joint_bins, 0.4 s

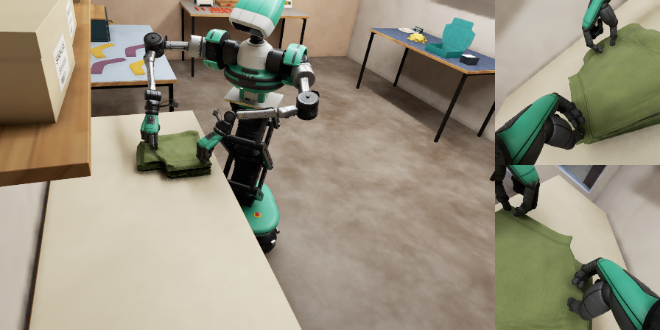R joints 101 69 -120 104 -107 30 -159, 515 -281 879, 0 0 -100, 92 40 1, 23, tips 15 27 124, 23 66 125, 7 65 125, -10 41 65, -21 40 58. L joints 79 28 -94 96 51 -50 41, 503 -36 875, 0 1 -100, -77 64 0, 5, tips 15 -36 124, 24 -56 125, 6 -56 125, -10 -41 64, -21 -39 58. Torso joints 289. Base. Camera 1709 512 1748, -80 -23 -56, -34 94 9

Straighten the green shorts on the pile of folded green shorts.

134 134 131 136 120 139 142 78 128 127 129 129 131 129 128 132 129 128 127 129 128 128 130 136 128 129 130 137 124 127 26 128 129 128 128 126 128 128 125 128 128 128 130 128 128 128 129 128 128 128
